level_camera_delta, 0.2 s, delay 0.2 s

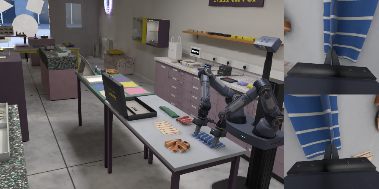R 454 903 1921, -23 97 -11, -87 -25 -42, 2. L 547 903 1740, -22 97 -10, 87 24 42, 2. Base. Camera 1774, 1 30 95, 100 -4 0

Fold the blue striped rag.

R500506499509500480498 L499506500509500481498
